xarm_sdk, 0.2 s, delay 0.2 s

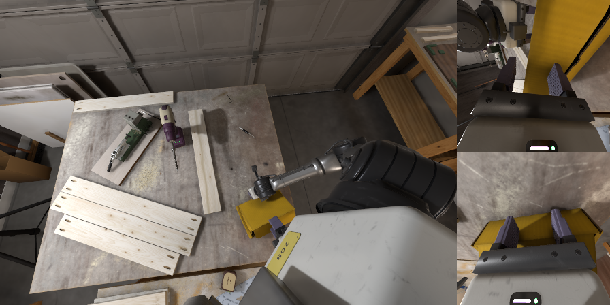R 170 -241 926, 6 -4 -100, -45 -89 0, 60. L 37 -150 1028, 74 -38 -56, -50 26 -83, 59. Base. Head -52 69. Camera 194 -44 1818, 22 -29 -93, -79 -62 0
right.set_servo_cartesian([169.8, -240.8, 926.1, 179.8, -4.2, -27.0])
right.set_gripper_position(542)
left.set_servo_cartesian([37.1, -150.4, 1028.3, -124.2, 0.0, -117.2])
left.set_gripper_position(530)
base.move(0.0, 0.0, 0.0)
head.move(-52.0, 68.7)

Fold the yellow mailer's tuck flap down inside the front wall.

right.set_servo_cartesian([168.6, -240.5, 926.4, 179.8, -4.1, -26.7])
left.set_servo_cartesian([49.8, -156.7, 1013.9, -127.3, 0.0, -117.2])
left.set_gripper_position(503)
